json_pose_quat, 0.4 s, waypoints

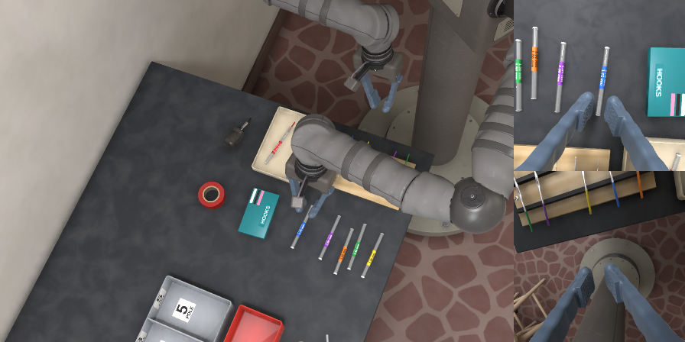R 268 59 860, 8 23 -97, 50 -85 -16, 14. L 549 178 869, 23 13 -97, 50 -87 0, 14. Camera 746 683 2447, -9 -38 -92, -84 52 -13
{"right": {"position": [0.268, 0.059, 0.860], "rotation": [0.101, -0.960, -0.252, -0.067], "gripper": 0.014}, "left": {"position": [0.549, 0.178, 0.869], "rotation": [0.033, -0.957, -0.257, -0.127], "gripper": 0.014}}

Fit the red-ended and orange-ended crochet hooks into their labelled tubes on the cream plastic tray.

{"right": {"rotation": [0.100, -0.960, -0.252, -0.067]}, "left": {"position": [0.566, 0.304, 0.853], "rotation": [0.039, -0.946, -0.297, -0.126]}}
